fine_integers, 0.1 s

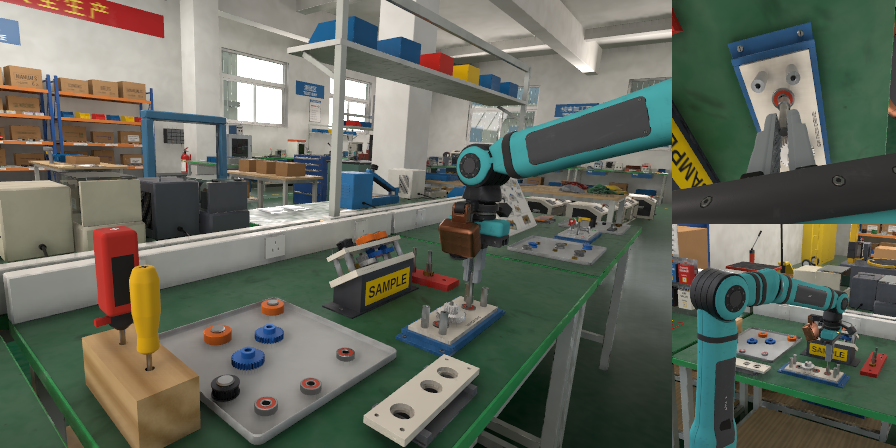R 523 -326 90, 0 0 -100, -94 34 0, 9. Camera 500 513 340, 36 -91 -19, -93 -37 4
52259,-32558,9029,-18019,25723,50,884

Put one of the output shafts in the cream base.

52250,-32609,8392,-18009,25711,-3,0
